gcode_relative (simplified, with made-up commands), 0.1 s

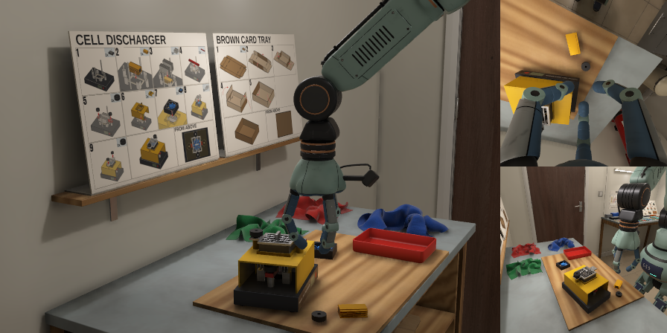R 419 113 155, 0 0 -100, 13 99 0, 34, tips 0 -25 147, 21 12 147, -21 12 147. Base. Camera -24 1043 495, 52 -83 -20, -85 -53 -1

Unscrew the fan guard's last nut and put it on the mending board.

G91 G1 X6.8 Y-3.0 Z3.3 A-0.1 B0.1 C-9.9 S34.8
